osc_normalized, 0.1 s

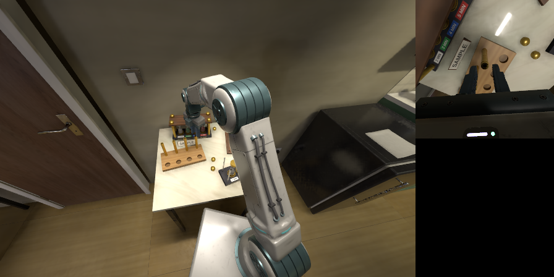R 504 348 154, 0 -1 -100, -51 -86 1, 27. Base. Head 13 48. Camera 0 167 693, 65 15 -74, 22 -98 0

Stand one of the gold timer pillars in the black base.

[0.000, 0.002, -0.013, 0.000, 0.000, 0.000, 0.52, 0.000, 0.000, 0.000, 0.000, 0.000]
